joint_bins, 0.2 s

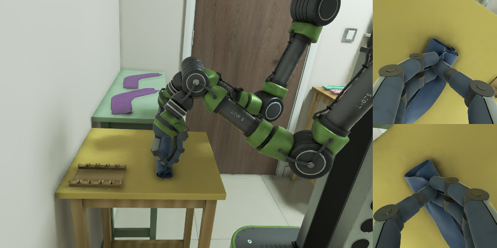R joints -18 13 107 -26 -88 -144, 558 -113 46, 0 0 -100, -91 41 0, 0, tips 0 -6 144, 12 2 147, -12 2 147. L joints -21 14 105 -27 -88 -142, 563 89 45, 0 0 -100, 92 40 0, 0, tips 0 7 146, 12 -4 147, -12 -3 147. Torso joints 528. Base. Camera 580 752 465, -9 -91 -41, -100 6 8

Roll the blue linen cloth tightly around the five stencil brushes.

128 128 128 128 128 128 0 128 128 128 128 128 128 128 128 128 128 128 128 128 128 128 0 128 128 128 128 128 128 128 128 128 128 128 128 128
